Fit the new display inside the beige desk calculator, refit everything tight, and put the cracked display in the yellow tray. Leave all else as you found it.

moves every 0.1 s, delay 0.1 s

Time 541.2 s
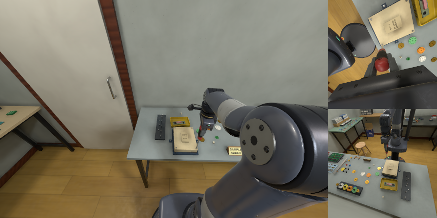C540 R549621344500600500507500600031e537529267

R500506500500490500500
R500508500500505500500
R500506500500527500500
R501504500500547500500
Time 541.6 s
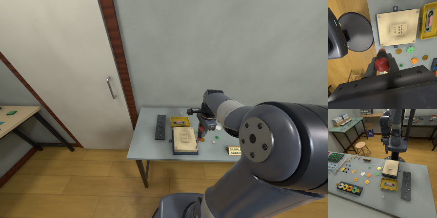C540 R549623344500600500488500599031e537529268

R501504500500556501500
R501504500500558501500
R501504500500558500500
R501504500500558500500
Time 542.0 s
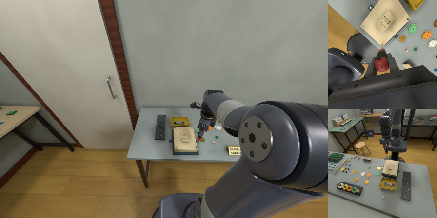C540 R549623344500600500560500580031e537529268

R501504499500558501500
R501504499501558501500
R501504499500558501500
R501504499500559501500
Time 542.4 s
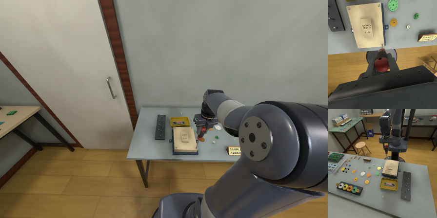C540 R549623344500600500600500506031e537529268

R501504499500559501500
R500504499500558500500
R500504499500558500500
R501504499501557501500
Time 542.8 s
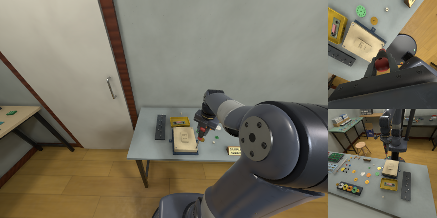C540 R550623344500600500569500427031e537529269

R501504499501558501500
R500504499500559501500
R500504499500558500500
R500504499501557500500
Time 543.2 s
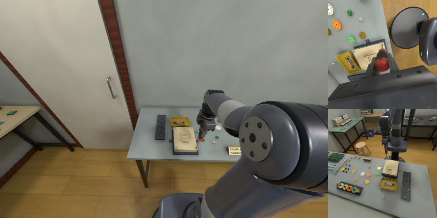C540 R550623344500600500489500401031e537529268

R500504499501558500500
R500504499500558500500
R500504500500558500500
R500504500500555500500
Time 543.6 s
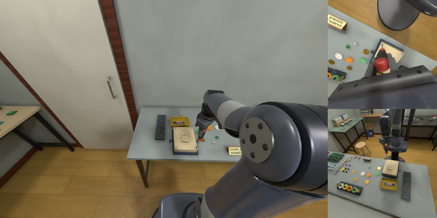C540 R549623343500600500418500443031e537529268

R500504500500534500500
R500504499
R500504499500503500500
hold
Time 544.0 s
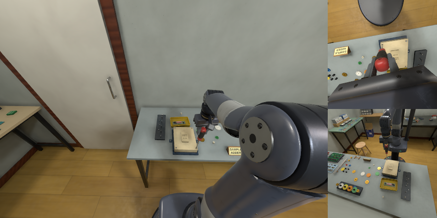C540 R549623343500600500400500491031e537529268

hold
R501499500500495500500
R501494500500489500500
R501493500500482500500
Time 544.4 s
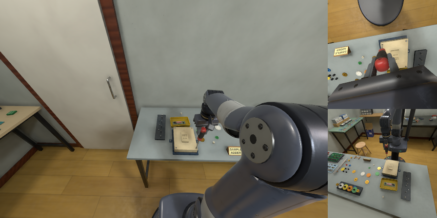C540 R549623343500600500401500489031e537529268

R500496499500474500500
R500499499500461500500
R501499500500449500500
R502499500500444500500
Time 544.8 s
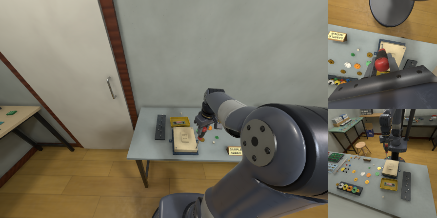C540 R549621343500600500414500450031e537529267

R501500500500443500500
R501500500500442499500
R501500500500443499500
R500499500499443500500
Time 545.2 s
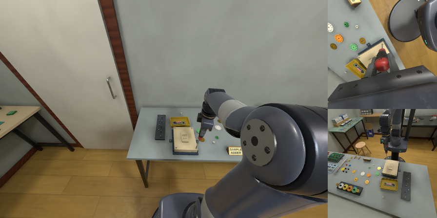C540 R549621343500600500483500402031e537529267

R500499501499442500500
R501500501500443500500
R501500500500443500500
R500499500500443499500
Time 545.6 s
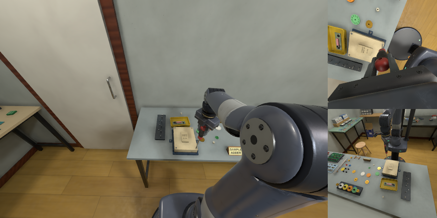C540 R550621344500600500564500423031e537529267

R499499500500443499500
R499500500500443500500
R500500500499442500500
R500500500499442499500
